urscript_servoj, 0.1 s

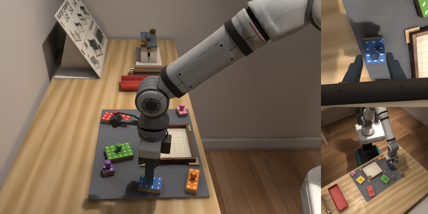R joints -10 29 104 0 47 1, 577 90 66, 0 0 -100, 16 -99 0, 44. Torso joints 430. Camera 428 635 639, 20 -81 -55, -96 -26 4
servoj([-0.1725, 0.5044, 1.8093, 0.0000, 0.8253, 0.0149])
rq_move(154)
set_torso([0.430])

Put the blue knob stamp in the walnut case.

servoj([-0.1723, 0.5293, 1.8228, 0.0009, 0.7871, 0.0141])
